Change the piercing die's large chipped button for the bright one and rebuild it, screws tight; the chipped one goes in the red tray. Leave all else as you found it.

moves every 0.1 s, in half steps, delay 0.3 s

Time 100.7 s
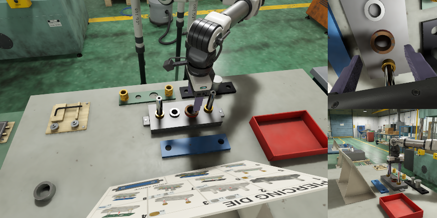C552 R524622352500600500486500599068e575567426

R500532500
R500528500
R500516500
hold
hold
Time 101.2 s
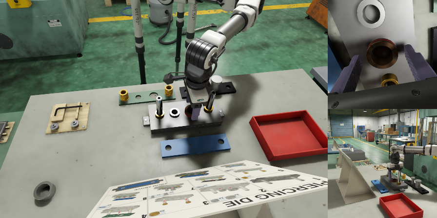C552 R524633352500600500486500599068e576572426

R500500500500500500460
R500500500500500500460
R500500500500500500460
hold
R500500500500500500460
R500500500500500500490
R500500500500500500490
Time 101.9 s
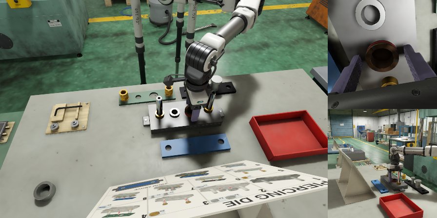C552 R524633352500600500486500599052e576573426

R500500500500500500490
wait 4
R500478500
R500452500
R503426498
R510412496
R519404493e496464505
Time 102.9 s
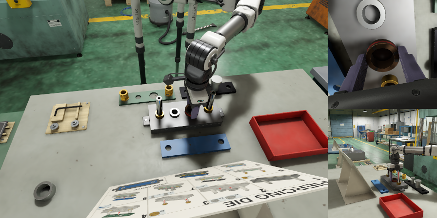C552 R524629352500600500486500599049e576570426

R531408490e497468507
R557430481e499470510
R580454474e503480512
R595480472e507496512
R599498469e507504507
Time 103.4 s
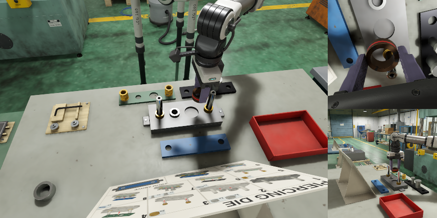C552 R533605349500600500486500599049e575561428

R599510469e504512500
R596518469
R596526469
R594532470
R594534470
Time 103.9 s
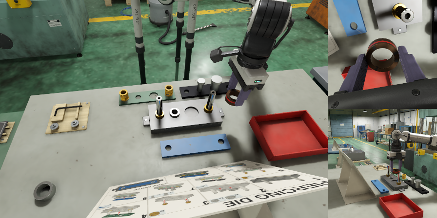C552 R557606342500600500486500599049e576563429

R593536471
R593536471
R586536472
R562538478
R535538488
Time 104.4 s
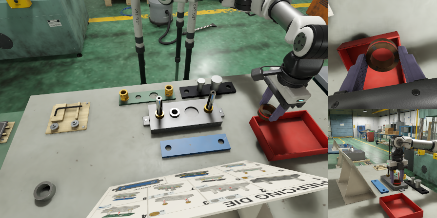C552 R582615334499600500486500599049e572568423

R513524494
hold
hold
hold
hold
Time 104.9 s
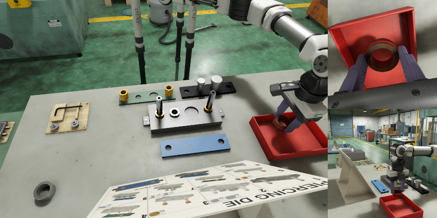C552 R591622331500600500486500599049e569572419

R502518499
R502540499500502500500
R502556499
R502556499
R500544500
R498532501
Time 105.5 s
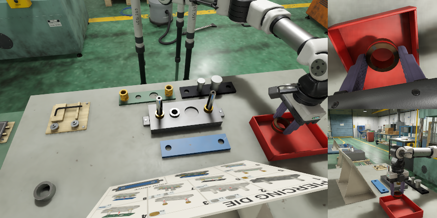C552 R591628331500600500487500599049e569576419

R500520500
R500516500
hold
hold
R500500500
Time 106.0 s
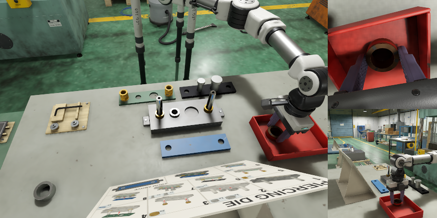C552 R592638331500600500487500599049e570580419

hold
hold
hold
R500500500500500500519
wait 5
R500492500
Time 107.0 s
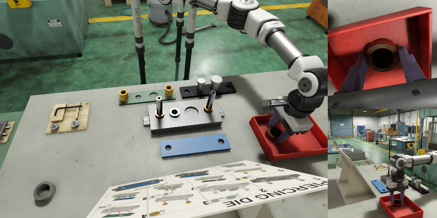C552 R592638331500600500487500599068e570580419

R500474500
R492456498
R474448495
R448454492
R422474487
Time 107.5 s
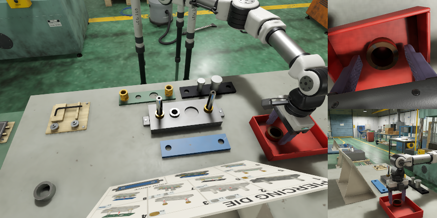C552 R591634331500600500487500599068e569577419

R403492485
R393500484
R393500484
R393500484
R393500484
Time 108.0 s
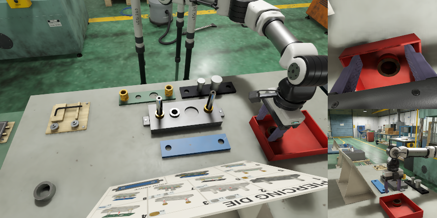C552 R573626328500600500487500599068e568573418

R395500483
R393500484
R393500484500500500500
R393498484
R395498483
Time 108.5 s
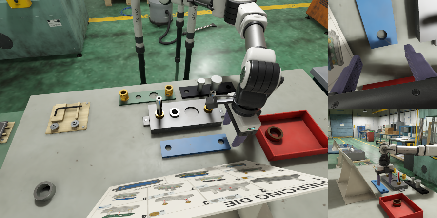C552 R545626323500600500487500599068e560573411

R395500483
R395500483
R393498484
R394498485
R396498484
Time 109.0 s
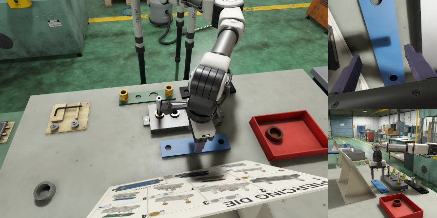C552 R516626319500600500487500599068e546573403

R398500483
R403500485
R422500487
R448498492
R476498496
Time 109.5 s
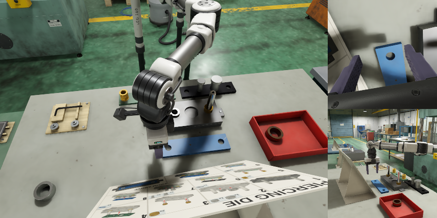C552 R489626315500600500487500599068e525573395

hold
R500500500
hold
B500499500
B501496500
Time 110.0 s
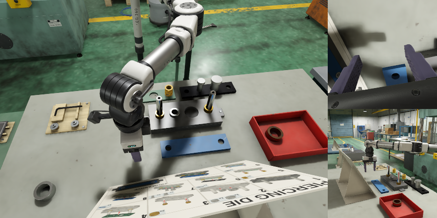C552 R479626313500600500487500599068e519573394

B503490500
B504484500
B506478500
B507474500
B509469501
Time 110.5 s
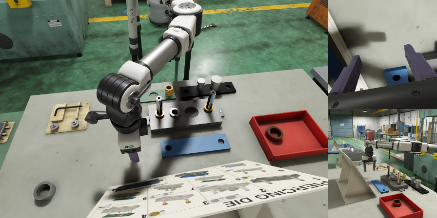C552 R476626312500600500487500599068e516573393

B509465501
B510462500
B511460500
B512458500
B511457501
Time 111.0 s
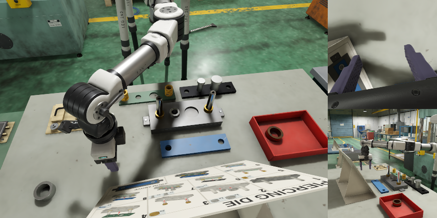C552 R460626305500600500487500599068e500573386

B511457501
B511459501
B511461500
B510463500
B509466500
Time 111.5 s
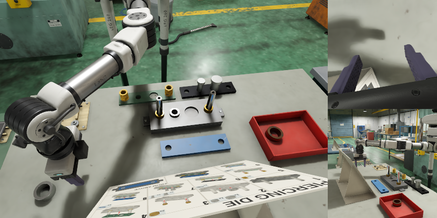C552 R439626295500600500487500599068e479573376

B508470500
B507475500
B505480500
B504486500
B502492500
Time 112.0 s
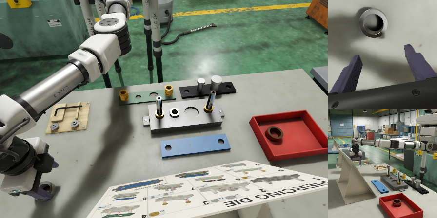C552 R423626288500600500487500599068e462573369

hold
hold
hold
hold
hold
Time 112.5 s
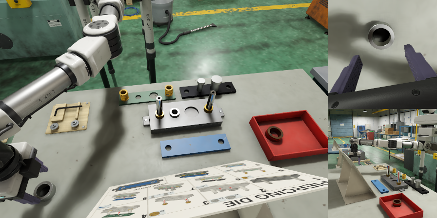C552 R419626287500600500487500599068e458573368

hold
R490520499
R480538498
R478548499
R486542500
R493538500
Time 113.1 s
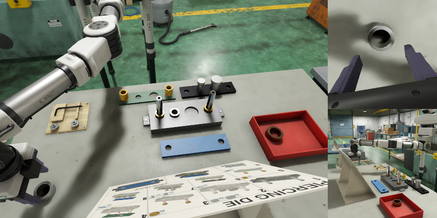C552 R417630286500600500487500599068e457575367

R497532499
R500518500
hold
hold
R500500500500500500460
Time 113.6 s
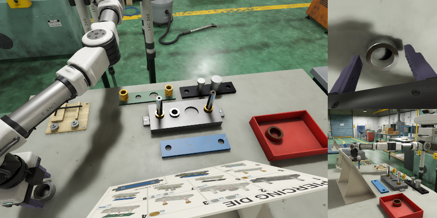C552 R415639286500600500486500599068e456579367

R500500500500500500460
R500500500500500500460
hold
R500500500500500500460
R500500500500500500460
R500500500500500500490
R500500500500500500490
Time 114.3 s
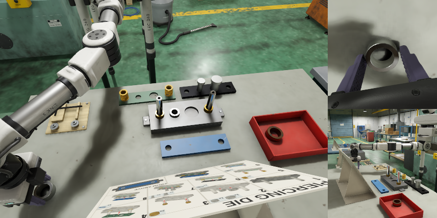C552 R415639286500600500486500599049e456579367

R500500500500500500490
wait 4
R500476500
R501452506
R512436530
R525438555
R529454562
R525472555
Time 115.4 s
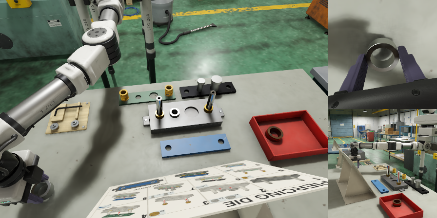C552 R415632287500600500487500599049e460575368

R513488532
R505496511
hold
hold
B499502500
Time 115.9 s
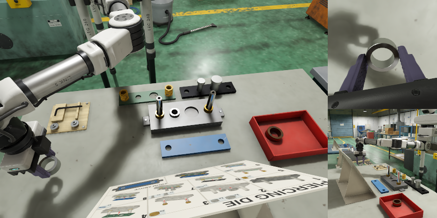C552 R421624300500600500487500599049e475570372

B498506500
B496513499
B494520499
B493526499
B491531498
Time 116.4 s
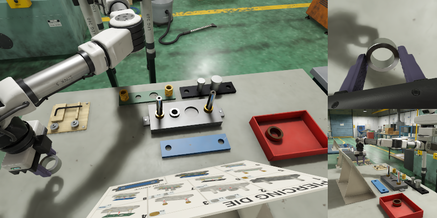C552 R422624300500600500487500599049e477571373

B489535498
B488538498
B488540498
B488542497
B488542498
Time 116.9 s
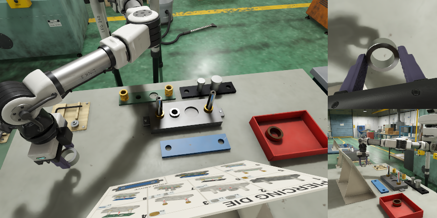C552 R435624307500600500487500599049e492571380

B488540498
B489537498
B490533498
B491529498
B493524499
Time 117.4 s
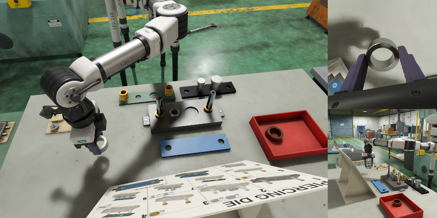C552 R456624318500600500488500599049e511571389

B495518499
B497511499
hold
hold
hold
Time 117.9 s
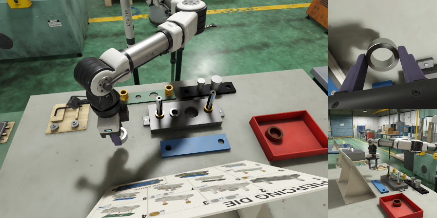C552 R466624323500600500489500599049e522571394

hold
hold
R504476502
R511452507
R537436517
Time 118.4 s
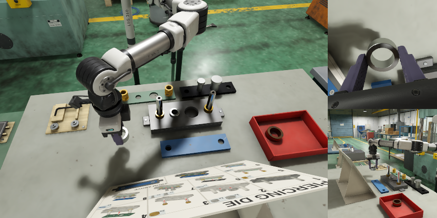C552 R466624323500600500489500599049e521571394

R561436530499500503500
R581446539500498504500
R588456544
R592466546502498503500
R593474548500500504500
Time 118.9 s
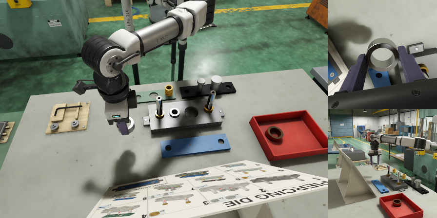C552 R475611328499600499489501599049e533563400

R597488550500500504500
R599502549
R595524547501498502500
R588542544502498503500
R582556541
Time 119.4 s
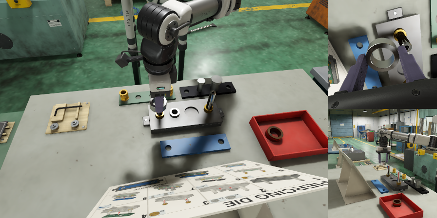C552 R500604341496600499488501599049e555562416

R573562537499500503500
R550560528
R527552514
R510532505
hold
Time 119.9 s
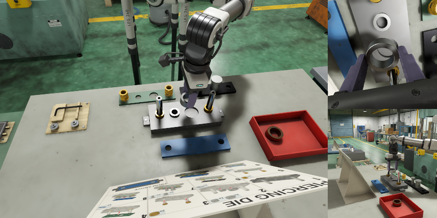C552 R522617351494600498487501599049e570571431

hold
hold
R497510499500500504500
R497520499500500507500
R497526499498500508500
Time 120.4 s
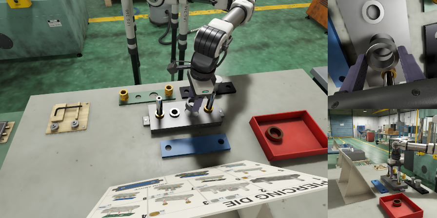C552 R524623352494600499487501599049e571573432

R497524499498500508500
R500518500
R500512500
R500508500
R500506500
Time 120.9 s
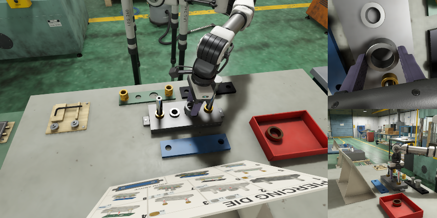C552 R523629352487599498487500599049e572578434

hold
R503502501
R504500500
R504500500
R503502501501500497500
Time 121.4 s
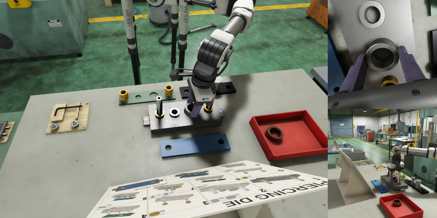C552 R524631352487599498487500599049e572578434

R501504502501500494500
R498506501501500490500
R498508501502500487500
R497508499502500487500
R497506499503500489500
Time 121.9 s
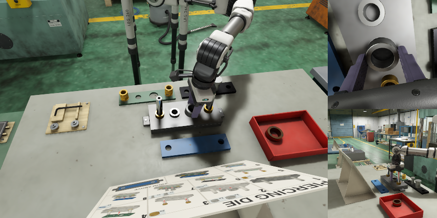C552 R524632352491600498487501599049e571578433

R497504499
R498504501501500497500
hold
R498502501
hold
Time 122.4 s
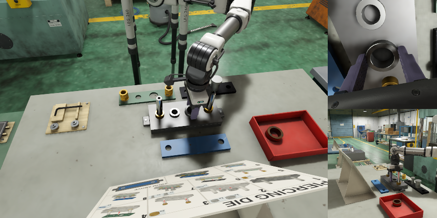C552 R524633352499600499487501599049e570576430

hold
R500500500500500500500
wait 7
R500500500500500500519
hold
hold
hold
hold
hold
R500496500
R498476501501500502500
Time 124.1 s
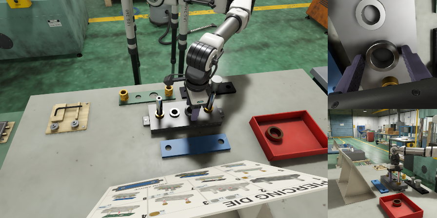C552 R524633352500600499487501599068e570575430

R492456503501500502506
R472440515
R448434530
R434432538
R429434541
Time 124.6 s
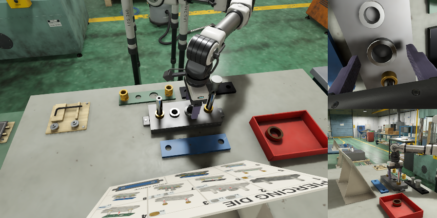C552 R521625353499600500487500599074e569571430

R426436544
R426448544
R426494544
R426540544502500499500
R428564543
